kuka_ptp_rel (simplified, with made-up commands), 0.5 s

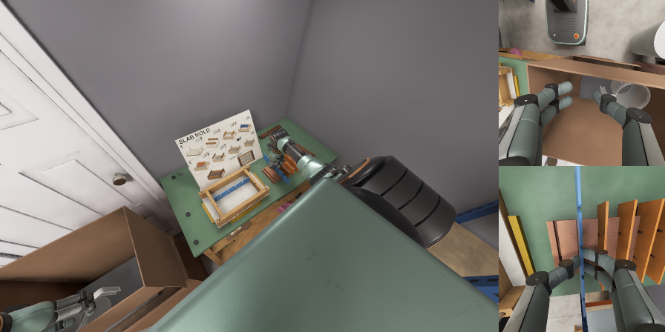R joints 13 33 65 28 -80 81, 453 -524 921, -1 -9 -100, -7 -99 9, 0, tips 0 -8 145, 12 8 146, -12 7 146. L joints -9 57 134 65 -101 -51, 337 310 1141, 0 -13 -99, -2 99 -13, 28, tips 0 23 145, 12 -22 146, -12 -22 146. Torso joints 934. Base. Camera 111 -47 1687, 46 -38 -80, -63 -77 0

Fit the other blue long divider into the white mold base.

R: PTP_REL {A1 -4.34, A2 3.56, A3 22.00, A4 3.63, A5 -13.76, A6 -2.28}
R: GRIP(0.4)
L: PTP_REL {A1 0.13, A2 -0.13, A3 -0.20, A4 -0.01, A5 -0.11, A6 -0.18}
L: GRIP(27.6)
